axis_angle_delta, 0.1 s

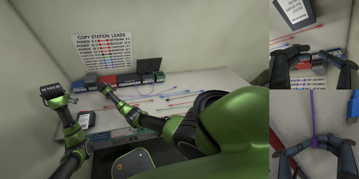R 705 -17 850, 6 3 -100, -91 40 -4, 11, tips 0 -14 129, 12 14 130, -12 14 130. L 609 232 1046, 23 -19 -96, 63 78 0, 20, tips 0 19 129, 12 -18 130, -12 -18 130. Base. Head -24 50. Camera 105 -30 1601, 58 -26 -77, -41 -91 0

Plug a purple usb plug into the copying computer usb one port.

right position: 0.0 0.0 -0.2; rotation: 0.03 1.00 -0.08 0.1; gripper: 0.0; thumb: 0.0 0.4 -0.2; index: 0.0 -0.4 -0.1; middle: 0.0 -0.3 -0.2
left position: 0.0 0.0 0.0; thumb: 0.0 0.0 0.0; index: 0.0 -0.1 0.0; middle: 0.0 0.0 0.0
